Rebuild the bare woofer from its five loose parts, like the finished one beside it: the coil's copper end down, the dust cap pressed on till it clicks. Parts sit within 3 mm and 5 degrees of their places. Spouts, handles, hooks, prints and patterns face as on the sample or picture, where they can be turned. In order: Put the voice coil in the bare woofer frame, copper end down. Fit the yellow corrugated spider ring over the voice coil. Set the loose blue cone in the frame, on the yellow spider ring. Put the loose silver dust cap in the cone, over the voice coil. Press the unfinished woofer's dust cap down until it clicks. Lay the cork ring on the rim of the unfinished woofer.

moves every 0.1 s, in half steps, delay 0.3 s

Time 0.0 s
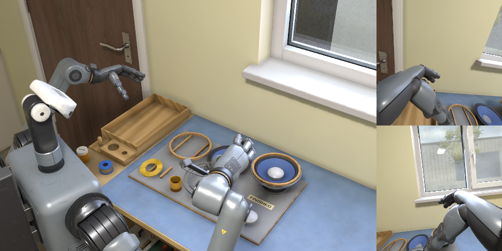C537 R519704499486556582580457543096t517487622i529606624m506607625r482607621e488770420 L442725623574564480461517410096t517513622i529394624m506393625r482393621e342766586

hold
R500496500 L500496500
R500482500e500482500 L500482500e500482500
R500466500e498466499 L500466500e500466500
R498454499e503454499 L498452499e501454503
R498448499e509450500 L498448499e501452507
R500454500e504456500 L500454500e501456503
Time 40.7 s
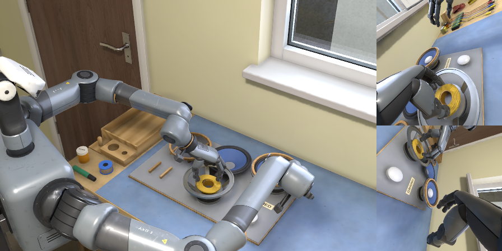C537 R577748510556578527461495592067t517505624i527588625m506589625r487540566e498710415 L508769549500600500401500486050t517489624i526423625m506422625r487460567e408704589

L500508500
L500510500
L500512500t500501500
L498510499
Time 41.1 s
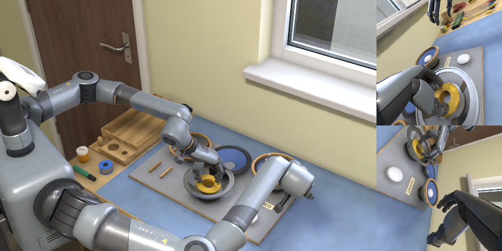C537 R577748510556578527461495592067t517505624i527588625m506589625r487540566e498710415 L508771549500600500401500486044t517484624i526423625m506423624r487460566e408705588

L498510499
L500510500
L500510500
L500512500
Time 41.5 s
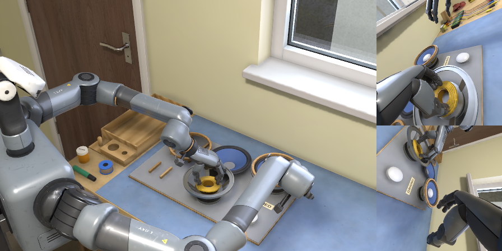C537 R577748510556578527461495592067t517505624i527588625m506589625r487540566e498710415 L508774549500600500401500486046t517485624i526422625m506422624r487460567e408706588

L500516500m500500501
L497518501t500499500
L497522501m500499501
L497528501
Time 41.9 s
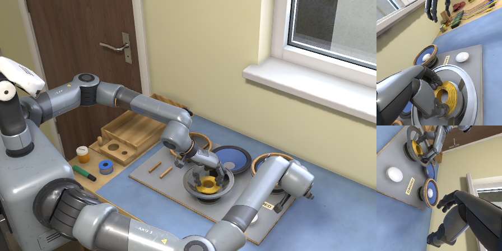C537 R577748510556578527461495592067t517505624i527588625m506589625r487540566e498710415 L509775548501600500401501486047t517486623i526422625m506423624r487460567e409706588

L497532501t500498500m500498502
L497534501
L504502502500500500500t501497500
hold
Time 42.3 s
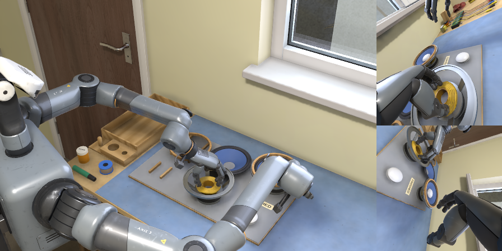C537 R577747510556578528461495592067t517505624i527588625m506589625r487540566e498710415 L509775548501600500401501486047t516486623i526422625m506423623r487460567e409707588

hold
hold
hold
hold
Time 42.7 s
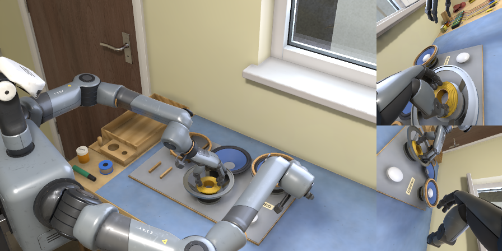C537 R578748510555579527461495592067t517505624i527588625m506589625r487540566e498710415 L510775549501600500401501486047t517485623i526422625m506422625r487460567e409706588

L497496501t500501500i500498500m500498499
L496488500t501502500
L496482500t500503500i500498500
L495482502
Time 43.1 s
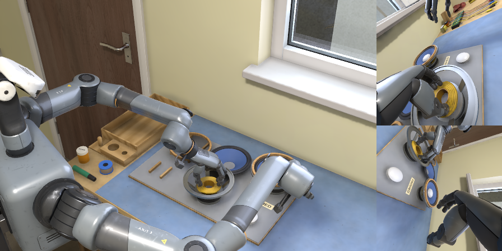C537 R577748510556578527461495592067t517505624i527588625m506589625r487540566e498710415 L509775548501600500401501486046t517484623i526422625m506420625r487460567e408706588

hold
hold
L501500498
hold
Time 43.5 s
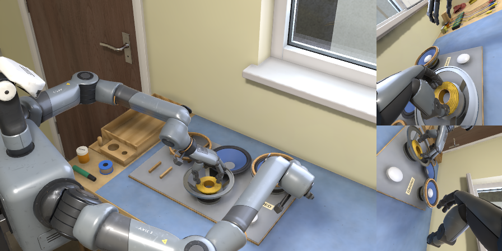C537 R577748510556578527461495592067t517505624i527588625m506589625r487540566e498710415 L508771549501600500401502486051t517487623i527420625m506419625r487460567e408704589

Lt500498500i500502500m500503500
L500502500t500495500m500502500
L500504500t500498500m500502500
L501508498t500494500i500503500m500502500
L501510498t500501500i500501500m500501500
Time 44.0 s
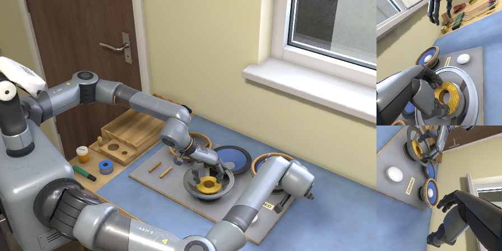C537 R577748510556578527461495592067t517505624i527588625m506589625r487540566e498710415 L508771549501600500401501486049t517486623i527421625m506420625r487460567e408705589

L500510500
L499510502i500499500
L500510500
L498510499
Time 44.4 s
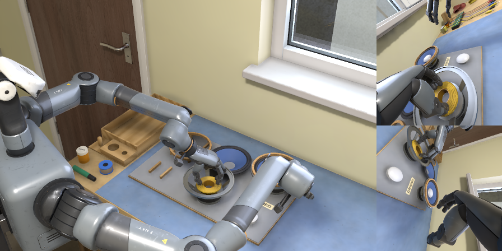C537 R578748510556579527461495592067t517505624i527588625m506589625r487540566e498710415 L509773548501600500401501486044t517483623i526423625m506422625r487460567e408705588

L498510499
L498512499
L498516499
L497520501499500502500
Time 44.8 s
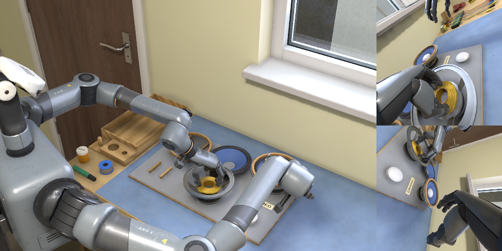C537 R577748510556578527461495592067t517505624i527588625m506589625r487540566e498710415 L509775548502600500401502486046t517485623i526422625m506422624r487460567e408706588

L497524501
L497526501t500499500
L497530501
L497536501m500499502
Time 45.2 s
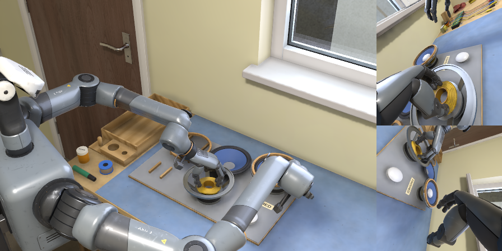C537 R577748510556578527461495592067t517505624i527588625m506589625r487540566e498710415 L509776548502600500401502486046t517485623i526422625m506422624r487460567e408707588

L497540501t501498501
L496542503
L497542501m500498502
L504504502500500500500
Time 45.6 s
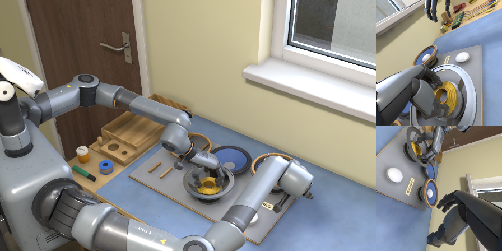C537 R577747510556578528461495592067t517505624i527588625m506589625r487540566e498710415 L509776548503600500401503486047t516486623i526422625m506423623r487460567e409707587

Lt502497501
Lt501499500
hold
Lm500499500
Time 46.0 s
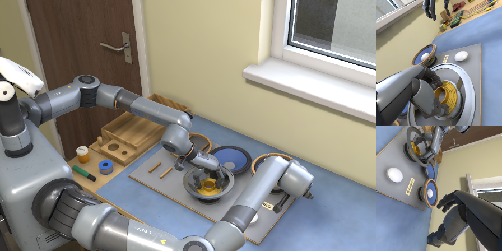C537 R577748510556578527461495592067t517505624i527588625m506589625r487540566e498710415 L509777548501600500401501486046t517484624i526422625m506422625r487460567e409707587

Lt500499499
L499502502t500502499i500498500m500496499
L498490504t500503499
L496478503t500503500i500498500
